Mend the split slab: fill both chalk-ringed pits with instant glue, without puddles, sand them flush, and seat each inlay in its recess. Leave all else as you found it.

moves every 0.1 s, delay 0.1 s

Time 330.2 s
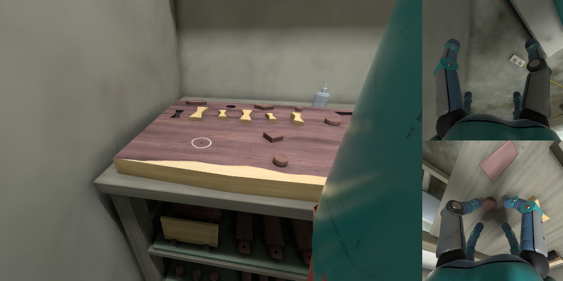C530 R656546303500600500532500595054t500466623i534500623m500534623r466500623e622500240 L448664148500600500561500579126t500573623i573500623m500427623r427500623e455542126 E448530

R500504500
R500499500
hold
hold
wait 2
R499504499t500505500i495500500m500495500r505500500
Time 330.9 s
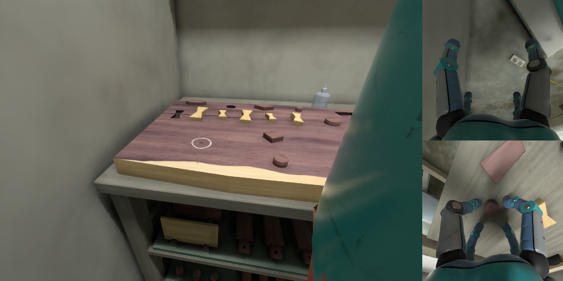C530 R656549302500600500532500595054t500466623i534500623m500534623r466500623e620503240 L449664148500600501561500579126t500573623i573500623m500427623r427500623e455542126 E448530

R498510498
R498512498t500505500m500495500r505500500
R499510499t500505500i495500500m500495500r505500500
R500505500t500505500i495500500m500495500r505500500
R500501500t500505500i495500500m500495500r505500500
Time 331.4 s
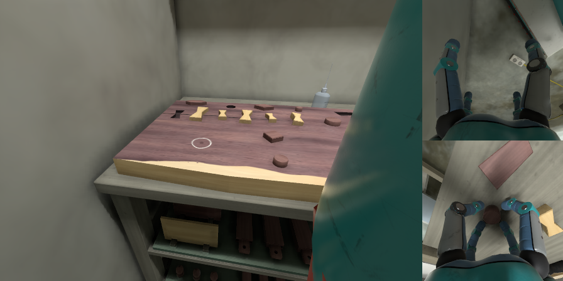C530 R656554302500600500532500595042t500473623i528500623m500528623r472500623e619506240 L449664148500600500561500579126t500573623i573500623m500427623r427500623e455542126 E448530

Rt500505500i495500500m500495500r505500500
Rt500505500i495500500m500495500r505500500
Rt500505500i495500500m500495500r505500500
Rt500505500i495500500m500495500r505500500
Rt500501500i495500500m500499500r501500500
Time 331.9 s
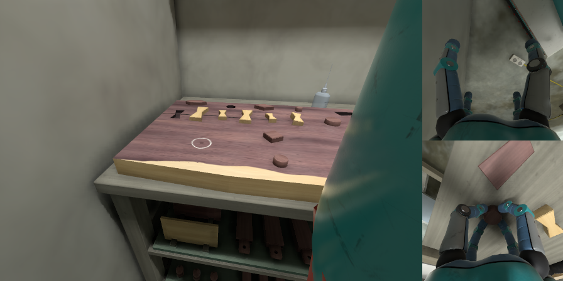C530 R656554301500600500532500595029t500480624i521500623m500522624r478500624e619506240 L449664148500600501561500579126t500573623i573500623m500427623r427500623e455542126 E448530

Rt500502499i498500499m500497499r503500499
Rt500506497i493500497m500491496r509500496
Rt500510495i489500494m500486494r514500494
Rt500508497i491500496m500489496r511500496
hold
Rm500490496r510500496
Rt500507497
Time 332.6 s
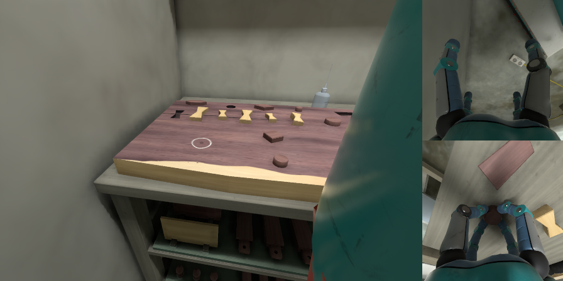C530 R656554301500600500532500595027t500481623i520500623m500521623r479500623e619506240 L449664148500600501561500579126t500573623i573500623m500427623r427500623e455542126 E448530

R500496500
R500483500
R499468501
R491458506
R481458512
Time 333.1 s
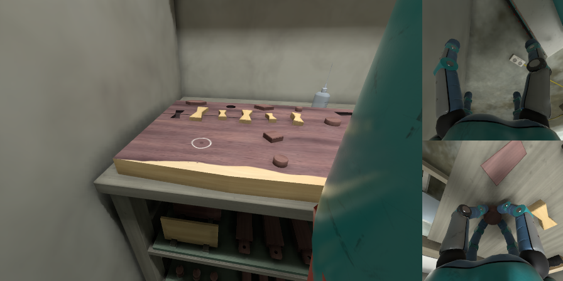C530 R656547302500600500532500595027t500481623i520500623m500521623r479500623e620503239 L448664148500600501561500579126t500573623i573500623m500427623r427500623e455542126 E448530

R469472520
R460487526t500508497i490500496m500488495r511500495
R456496530t500507497i492500497m500490496r510500496e503513522
R455499530
R455499530
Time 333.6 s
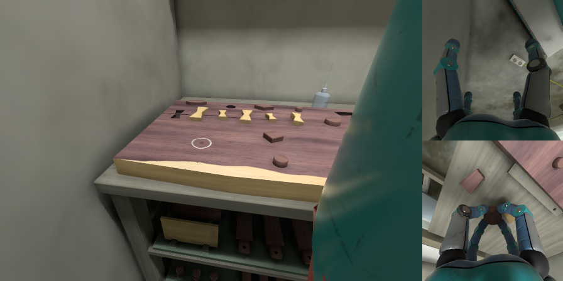C530 R638534313500600500531500595027t500481623i520500623m500521623r479500623e623501246 L449664148500600500561500579126t500573623i573500623m500427623r427500623e455542126 E448530

R455499530e507504529
R455499530e509497531
R455499529e507498535
R455499529e507494537
R455499530e506492541
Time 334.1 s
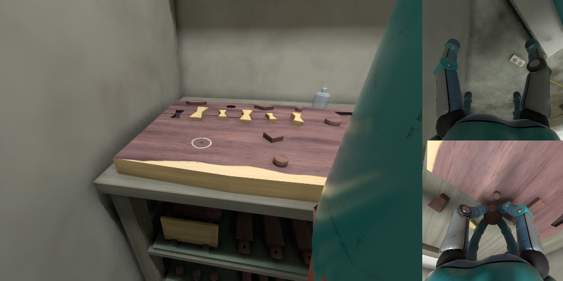C530 R613534329500600500531500595027t500481623i520500623m500521623r479500623e627503263 L448664148500600500561500579126t500573623i573500623m500427623r427500623e455542126 E448530

R455499530i491500496m500489496e505487544
R454499529t500508496i490500495m500488495r511500495e500490548
R455499529i489500495r512500495e496489550
R455499530t500509496m500487494e493486551
R456499530501500501500i488500495r513500494e488487550
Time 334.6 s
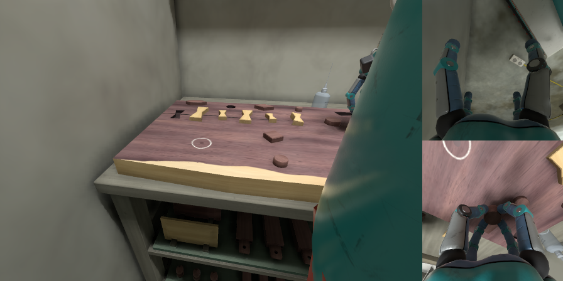C530 R588534346500600499531501595027t500481623i520500623m500521623r479500623e628497288 L449664149500600501561500579126t500573623i573500623m500427623r427500623e455542126 E448530

R456499530m500486494r514500494e485481550
R455499529e480481550
R455499529e475485548
R455499529t500510496e471488545
R456499530
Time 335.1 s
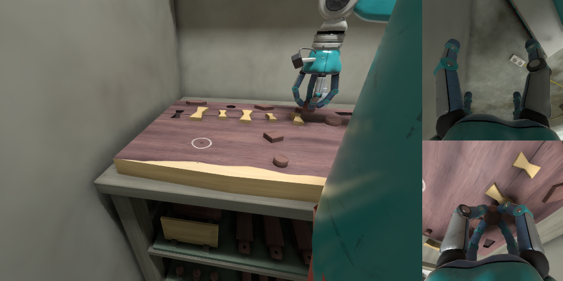C530 R563534362500600499531501595026t500481623i520500623m500521623r480500623e618488316 L449664148500600500561500579126t500573623i573500623m500427623r427500623e455542126 E448530

R456498530
R456498529
R457499528501500500500e461491533
R459499528e460497529
R459498528e458509525
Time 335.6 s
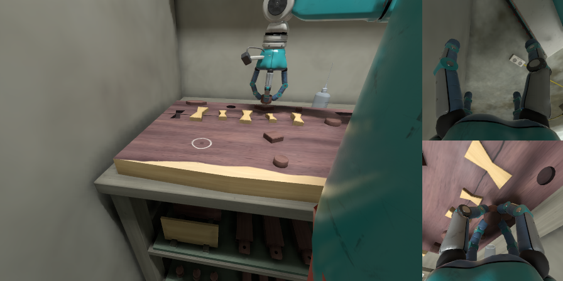C530 R538534378500600500532500595026t500481623i520500623m500521623r480500623e598481338 L449664148500600500561500579126t500573623i573500623m500427623r427500623e455542126 E448530

R457499528500500501500
R461502525
R469505519
R482503510
R494500503501500500500
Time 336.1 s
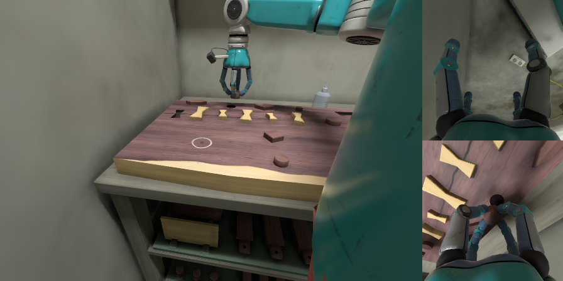C530 R517536392500600499532501595026t500481623i520500623m500521623r480500623e575488349 L449664148500600500561500579126t500573623i573500623m500427623r427500623e456542125 E448530

hold
hold
R500499500
hold
hold
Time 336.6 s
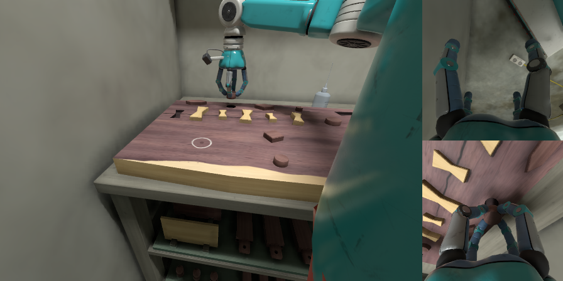C530 R516536393500600500532500595026t500481623i520500623m500521623r480500623e573489349 L449664148500600500561500579126t500573623i573500623m500427623r427500623e456542126 E448530

R500507499499500500500
R500515498498500500500
R501514498
R501509499
R500504500
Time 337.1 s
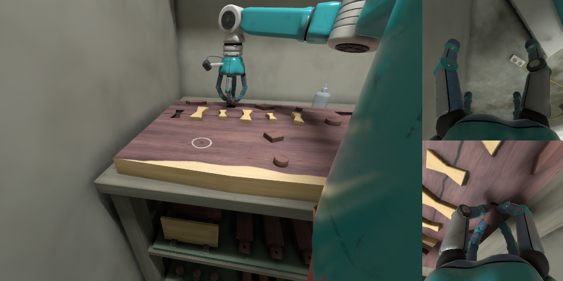C530 R516541393500600498532502595026t500481623i520500623m500521623r480500623e573491349 L449664148500600500561500579126t500573623i573500623m500427623r427500623e456542125 E448530

R500501500
hold
hold
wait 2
R501500500
R501501500
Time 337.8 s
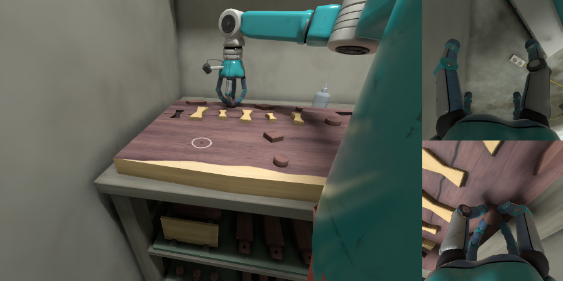C530 R516543393500600498532502595026t500481623i520500623m500521623r480500623e573492349 L449664148500600500561500579126t500573623i573500623m500427623r427500623e456542126 E448530

R501502500
R500503499
R500504499
R500505500
R500503500
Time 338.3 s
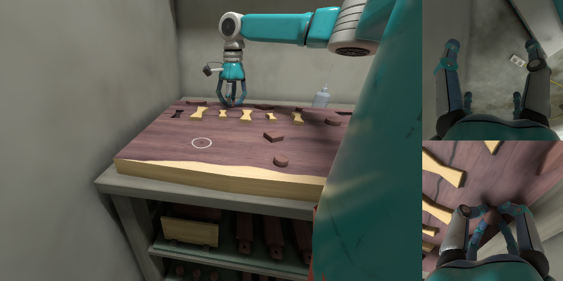C530 R516544393500600498532502595026t500481623i520500623m500521623r480500623e573493348 L449664148500600500561500579126t500573623i573500623m500427623r427500623e456542126 E448530

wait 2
R500501500t500505498i494500498m500493497r507500497
Rt500501500i499500500m500499500r501500500
Rt500498500i502500500m500502500r499500500
Rt500497500i503500500m500503500r497500500
R500500500t500496500i504500500m500504500r496500500
R501498499t500491500i509500500m500508500r492500500
R505488496t500481500i519500500m500519500r483500500
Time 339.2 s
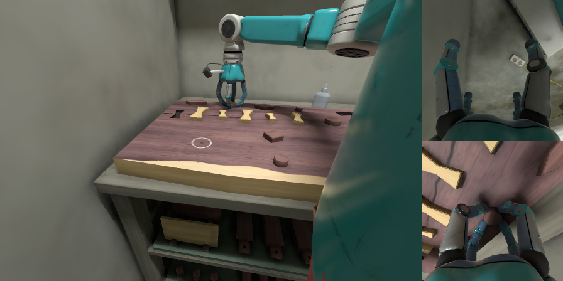C530 R516545393500600498532502595031t500478623i522500623m500523623r477500623e573493348 L449664148500600500561500579126t500573623i573500623m500427623r427500623e456542126 E448530

R512478491500501500500t500477499i523500500m500523500r480500500
R525481480500505500500t500484500i517500500m500516500
R536490471500508500500i509500500
R540496468500509500500m500502500
R538498468500508500500e544478477
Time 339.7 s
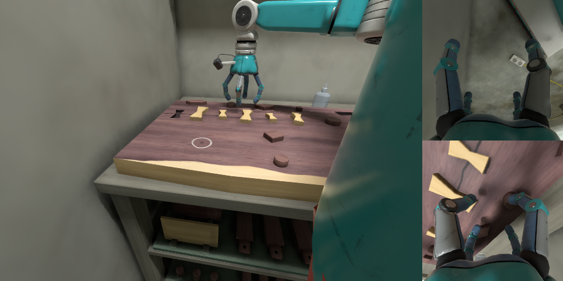C530 R526539385500600499538501592076t500455623i544500623m500544623r457500623e586486344 L449664148500600500561500579126t500573623i573500623m500427623r427500623e456542126 E448530

R537499468499507500500e540496473
R540500467499508500500e539509468
R542501467500509500500e540510463
R542499467500508500500
R541498467500508499500
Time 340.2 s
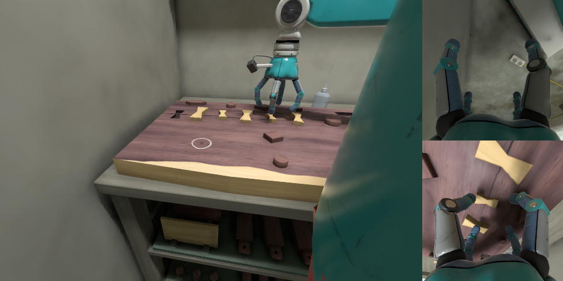C530 R548539367499600499552501585077t500455623i545500623m500545623r455500623e609484328 L449664148500600501561500579126t500573623i573500623m500427623r427500623e455542126 E448530

R542499467500509499500
R541499467500509500500e527514450
R541499467499508500500e523514448
R541500467499508499500
R541500467500508499500
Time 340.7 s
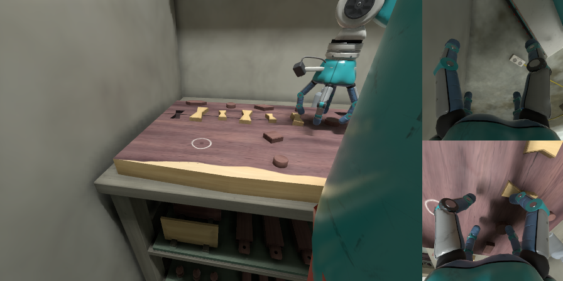C530 R571539349499600499565501576077t500455623i545500623m500545623r455500623e626491302 L449664148500600501561500579126t500573623i573500623m500427623r427500623e455542126 E448530

R541499467500508499500
R541498467500509500500e505509441
R541499467500509500500e499512440
R540500467500508500500e495508442
R541499467499508499500e490510446
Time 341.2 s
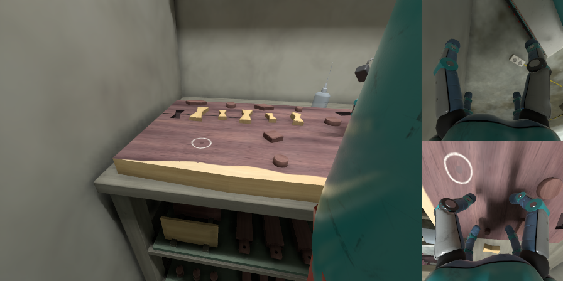C530 R594539330499600500577501564077t500455623i545500623m500545623r455500623e631494269 L448664148500600500561500579126t500573623i573500623m500427623r427500623e455542126 E448530

R541499468499508499500e486511450
R541500468500508500500e483509453
R541500467500509500500e482506458
R540499467500509499500e482504464
R540499468500508499500e482505470
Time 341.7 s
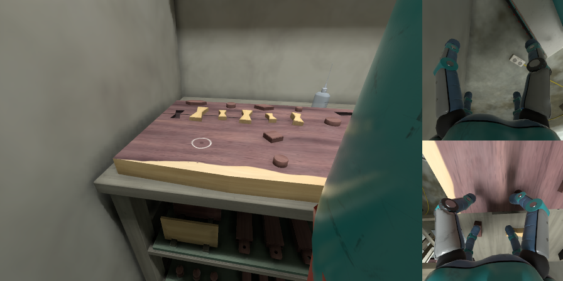C530 R617539312499600500586501551077t500455623i545500623m500545623r455500623e623499241 L449664149500600501561500579126t500573623i573500623m500427623r427500623e455542126 E448530

R538505470499508500500e483507476
R533512474499507500500e485507482
R522518483500505499500e488509489
R511522492e489515496
R503516497e492514500
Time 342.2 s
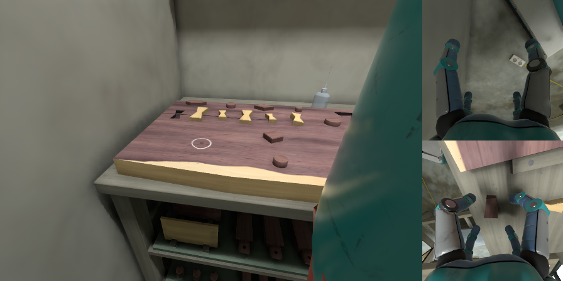C530 R635544297499600500592501539077t500455623i545500623m500545623r455500623e614502229 L449664149500600501561500579126t500573623i573500623m500427623r427500623e455542126 E448530

Re496507501
R500500500
hold
hold
hold
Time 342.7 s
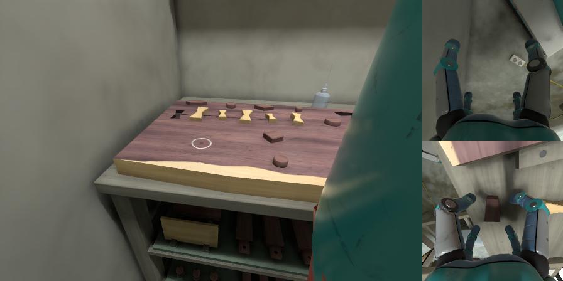C530 R636549296500600500592500539077t500455623i545500623m500545623r455500623e612506229 L449664148500600501561500579126t500573623i573500623m500427623r427500623e455542126 E448530

hold
hold
R500498501
hold
hold
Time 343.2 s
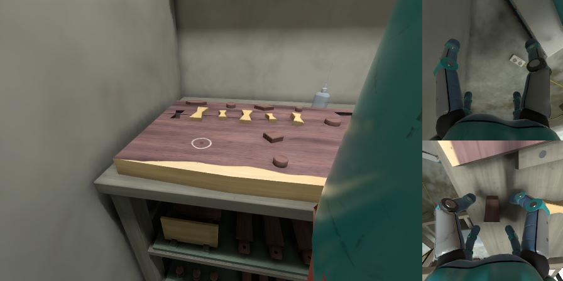C530 R636548297500600500592500539077t500455623i545500623m500545623r455500623e612506229 L449664149500600501561500579126t500573623i573500623m500427623r427500623e455542126 E448530

R499505500500501500500t500502500i497500500m500497500r502500500
R498510500t500505500i495500500m500495500r505500500
R498512500500501500500
R500510500t500505500i495500500m500495500r505500500
R500505500t500505500i495500500m500495500r505500500
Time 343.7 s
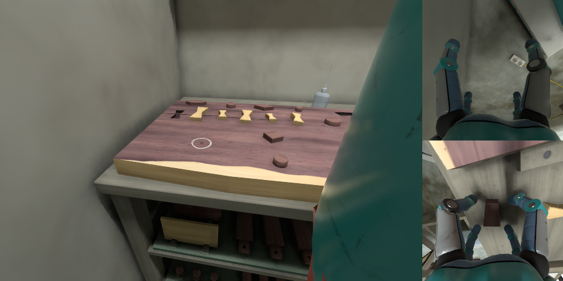C530 R636552297500600500593500538070t500458623i541500623m500541623r458500623e611508229 L449664148500600501561500579126t500573623i573500623m500427623r427500623e455542126 E448530

R500501500t500505500i495500500m500495500r505500500
Rt500506500i495500500m500495500r505500500
Rt500506500i495500500m500495500r505500500
Rt500506500i495500500m500495500r506500500
Rt500506500i495500500m500495500r506500500
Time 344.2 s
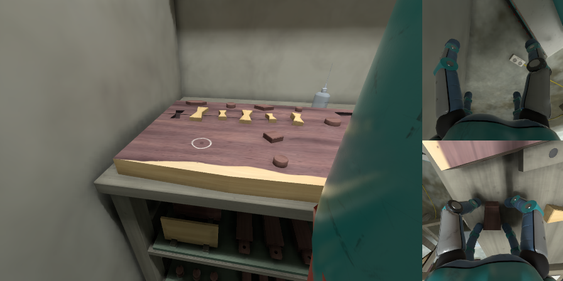C530 R636554297500600500593500537055t500466624i535500623m500535623r465500623e611509229 L449664148500600501561500579126t500573623i573500623m500427623r427500623e455542126 E448530

Rt500506500i495500500m500495500r506500500
Rt500506500i495500500m500499500r501500500
Rt500506500i495500500
Rt500506499i495500500
Rt500506499i495500500
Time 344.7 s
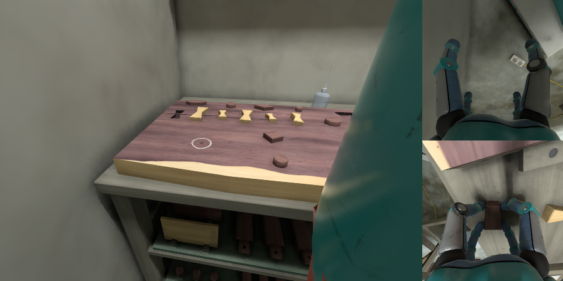C530 R636554297500600500593500537044t500475624i528500623m500532624r468500624e611509229 L449664148500600501561500579126t500573623i573500623m500427623r427500623e455542126 E448530

Rt500501499i495500500
R500496500t500503499i496500498m500494498r507500498
R500483500t500506497i491500496m500488496r512500496
R500468501t500510496i487500494m500485495r516500494
R498461506500498500500m500486496r514500495
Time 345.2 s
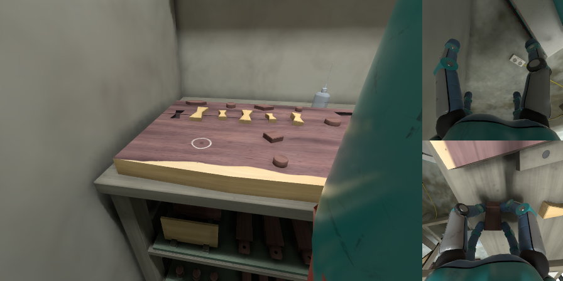C530 R636549297500600500593500537039t500478623i524500623m500530622r471500623e611507229 L448664148500600500561500579126t500573623i573500623m500427623r427500623e455542126 E448530

R495463511500495500500
R495475512499489500500m500488497r512500497
R496488511499483501500r511500497
R496494510500481501500
R496496511500481500500e506499509
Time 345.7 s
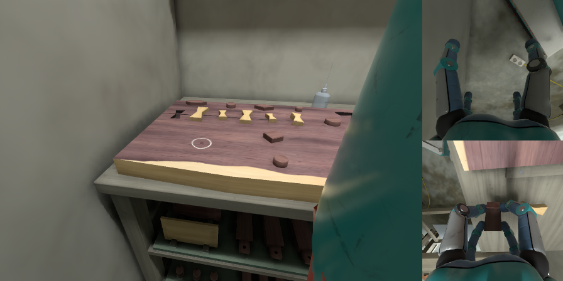C530 R634536302500600500583501555037t500479622i524500622m500529623r472500622e619499233 L449664148500600500561500579126t500573623i573500623m500427623r427500623e455542126 E448530

R495496512500481500500
R495497514500482500500
R495498514500482500500
R494499514500481500500
R494500515500481500500
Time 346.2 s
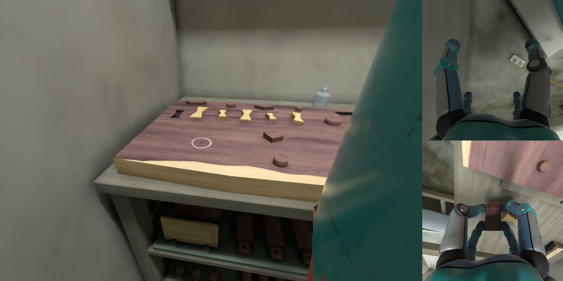C530 R631534309500600500559500581037t500479622i524500622m500530623r472500623e622497239 L448664148500600500561500579126t500573623i573500623m500427623r427500623e455542126 E448530

R494499515500481500500
R494499515500482500500
R495499515500482500500
R495499515500481501500
R494499514500481501500
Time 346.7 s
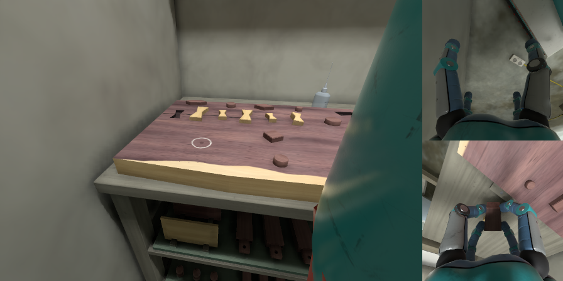C530 R628534317500600500526500596037t500479622i524500622m500530623r472500623e626495246 L449664148500600500561500579126t500573623i573500623m500427623r427500623e455542126 E448530

R494499514500481500500
R494499515500481500500
R494499515500482500500e504500515
R494499514500482500500e503501515
R495499514500481500500
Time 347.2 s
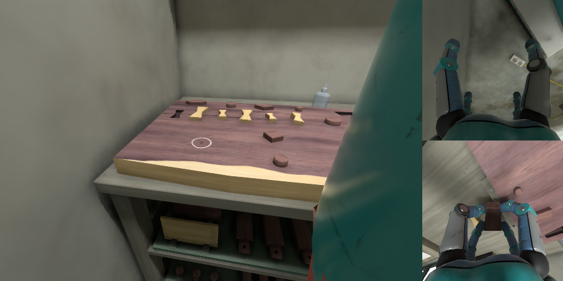C530 R625534325500600500491500600037t500479622i524500622m500530623r472500623e629494254 L449664149500600501561500579126t500573623i573500623m500427623r427500623e455542126 E448530

R495499515500481500500
R494499515500482500500
R494499515500482500500i488499496m501487496
R494498515500481500500
R494498515500481500500i489499496m501487496
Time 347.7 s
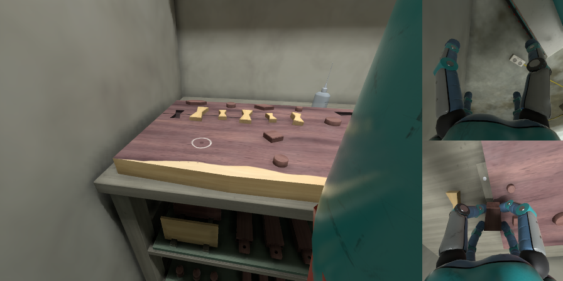C530 R622535334500600500456500590037t500479622i524500622m500530623r472500623e631492262 L449664148500600500561500579126t500573623i573500623m500427623r427500623e455542126 E448530

R495499514500481500500i489499496m501487496r511499497
R495499514500481500500i489499496m501487496r511499497
R494499515500482500500i489499495m501487496r511499496
R494499515500482500500i489499495m501487496r512499496
R494499515500481500500i489499495m501487496r512499496
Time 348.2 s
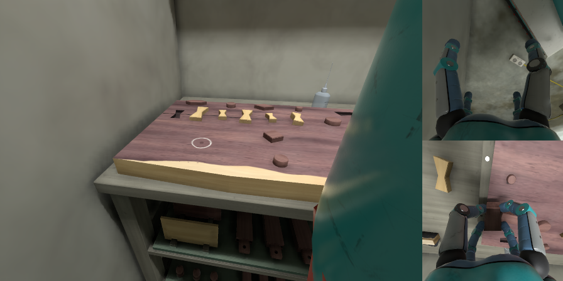C530 R618534342500600500427500568037t500479622i524500622m500530623r472500623e632490271 L449664148500600501561500579126t500573623i573500623m500427623r427500623e455542126 E448530

R495499514500481500500i489499496m501487496r511499496
R495499514500482500500i489499496m502487496r511499496
R494499515500482500500i489499496m502487496r511499496
R494499515500481500500i489499496m502487496r511499497
R495499514500481500500i489499496m502487496r511499497
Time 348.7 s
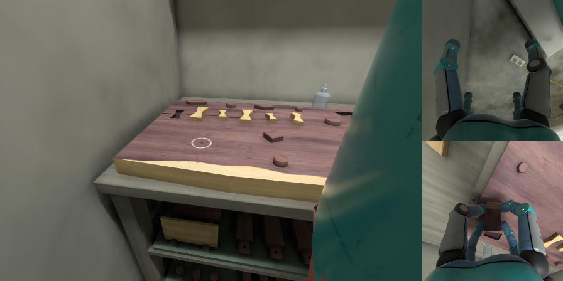C530 R615535350500600500408500538037t500479622i524500622m500530623r472500623e632488279 L449664148500600500561500579126t500573623i573500623m500427623r427500623e455542126 E448530

R495499514500481500500i489499496m502487496r511499497
R494499515500481500500i489499496m502487496r512499496
R494498515500482500500i489499496m502487496r512499496
R494498515500482500500i489499496m502487496r512499496
R495499514500481500500i489499496m502487496r511499496
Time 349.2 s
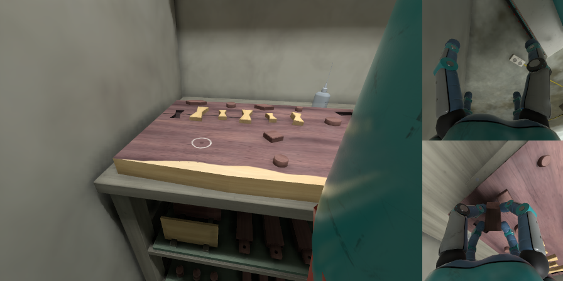C530 R612534358500600500400500503037t500479622i524500622m500530623r472500623e631486288 L449664148500600500561500579126t500573623i573500623m500427623r427500623e455542126 E448530

R495499514500481500500i489499496m502487496r511499496
R494499515500482500500i489499496m502487496r511499496
R494499515500482500500i489499496m502487496r511499497
R495499514500481500500i489499496m502487496r511499497
R495499514500481500500i489499496m502487496r511499497
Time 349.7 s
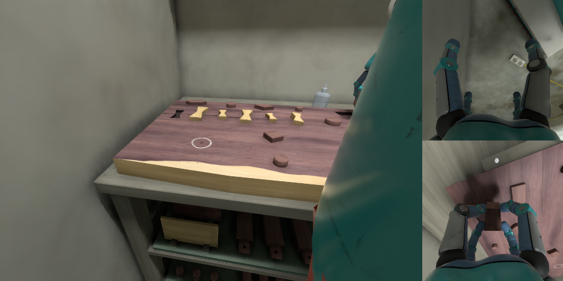C530 R609535366500600500405500467037t500479622i524500622m500530623r472500623e629484296 L449664148500600500561500579126t500573623i573500623m500427623r427500623e455542126 E448530

R495499513500481500500i488499496m502487496r511499496
R495499512500481500500i488499496m502487496r511499496
R496500511500482500500i489499496m502487496r511499496
R496500510500483500500i489499496m502487496r511499497
R496502511500486500500i489499496m502487496r511499497
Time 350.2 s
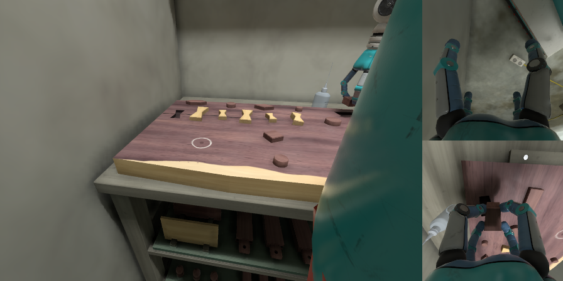C530 R607535373500600500423500436037t500479622i524500622m500530623r472500623e627483303 L449664148500600500561500579126t500573623i573500623m500427623r427500623e455542126 E448530

R496505512500491500500i488499496m502487496r511499497
R497503508500496500500i488499495m502488496r511498496
Rt500508497i488498495m502488496r511498496
Ri488498495m502488496r511498496
Ri489498496m502488496r511498497
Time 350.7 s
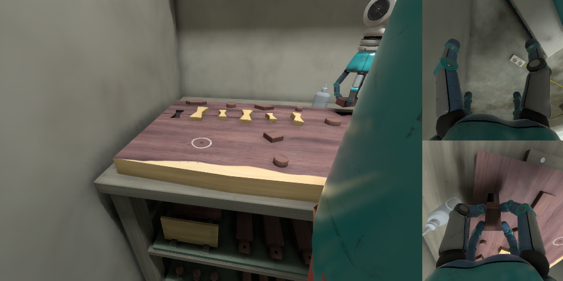C530 R605536377500600500431500428037t500479622i524500622m500530623r472500623e625483307 L449664148500600500561500579126t500573623i573500623m500427623r427500623e455542126 E448530

Ri489498496m502488496r511498497
Ri489498496m502488496r511498497
Ri488498496m502488496r511498497
Ri488498495m502488496r511498496
Ri488498495m502488496r511498496
Ri488498495m502488496r511498496
Ri488498495m502488496r511498497
Ri488498495m502488496r511498497
R501504500500500501500i488498495m502488496r511498497
R503512500500500502500i488498495m502488496r511498496
R504515500500500502500i489498495m502488496r511498496
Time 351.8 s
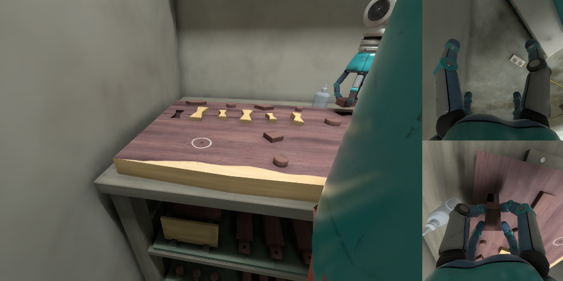C530 R605537377499600500431500428037t500479623i523500622m500530623r472500623e625483307 L449664148500600500561500579126t500573623i573500623m500427623r427500623e455542126 E448530

R503512500i489498495m502488496r511498496
R501506500i488498495m502488496r511498497
R500502500i488498496m502488496r511498497
Ri488498496m502488496r511498497
Ri488498496m502488496r511498497
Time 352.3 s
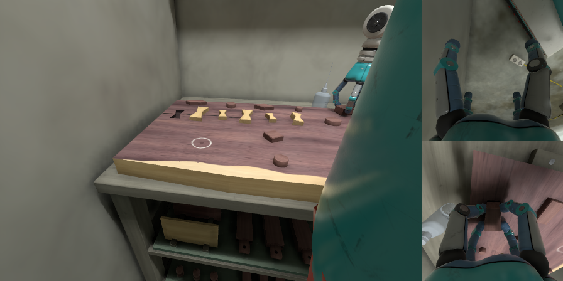C530 R606543377498600500431498428037t500479623i524500622m500530623r472500623e625486306 L449664148500600500561500579126t500573623i573500623m500427623r427500623e455542126 E448530

R500499500i488498495m502488496r511498496
Ri488498495m502488496r511498497
Ri488498495m502488496r511498497
R500499500i488498495m502488496r511498497
R500501500i488498495m502488496r511498496
R500502500i488498495m502488496r511498496
R500503500i488498495m502488496r511498497
